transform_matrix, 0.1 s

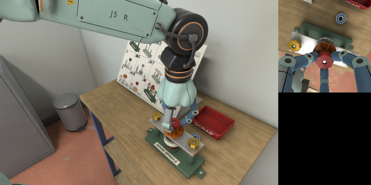R 441 -200 136, -1 1 -100, -19 -98 -1, 29, tips 0 -22 146, 19 11 146, -20 11 146. Base. Camera 183 -404 486, 47 65 -59, 77 -63 -9
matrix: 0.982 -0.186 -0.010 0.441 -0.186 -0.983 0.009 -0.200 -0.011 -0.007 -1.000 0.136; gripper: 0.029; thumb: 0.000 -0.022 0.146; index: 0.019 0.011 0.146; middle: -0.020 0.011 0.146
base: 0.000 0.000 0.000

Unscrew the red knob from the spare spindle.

matrix: 0.947 0.321 -0.007 0.441 0.321 -0.947 0.010 -0.200 -0.004 -0.012 -1.000 0.137; gripper: 0.014; thumb: 0.000 -0.008 0.140; index: 0.003 0.002 0.138; middle: -0.004 0.002 0.138
